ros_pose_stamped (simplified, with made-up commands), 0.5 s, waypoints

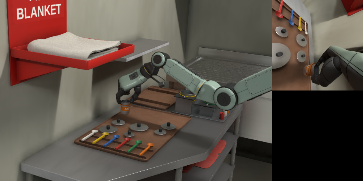R 523 671 101, 45 15 -88, -30 95 1, 22, tips 20 27 148, 20 84 149, 8 53 78, -14 50 70. Base. Camera -1286 713 716, 95 -5 -30, -3 -100 5
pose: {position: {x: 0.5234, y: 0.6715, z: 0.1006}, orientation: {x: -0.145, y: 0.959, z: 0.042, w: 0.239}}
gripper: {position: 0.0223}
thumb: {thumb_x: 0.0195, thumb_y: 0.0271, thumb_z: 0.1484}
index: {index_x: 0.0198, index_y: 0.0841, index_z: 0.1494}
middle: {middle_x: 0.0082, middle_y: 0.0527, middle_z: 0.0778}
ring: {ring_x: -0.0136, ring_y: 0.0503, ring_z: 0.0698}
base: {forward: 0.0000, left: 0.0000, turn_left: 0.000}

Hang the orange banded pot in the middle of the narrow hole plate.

pose: {position: {x: 0.5115, y: 0.6478, z: 0.1390}, orientation: {x: -0.145, y: 0.959, z: 0.042, w: 0.239}}
gripper: {position: 0.0072}
thumb: {thumb_x: 0.0208, thumb_y: 0.0383, thumb_z: 0.1465}
index: {index_x: 0.0211, index_y: 0.0740, index_z: 0.1475}
middle: {middle_x: 0.0082, middle_y: 0.0537, middle_z: 0.0763}
ring: {ring_x: -0.0136, ring_y: 0.0510, ring_z: 0.0675}
base: {forward: -0.0002, left: 0.0000, turn_left: 0.000}
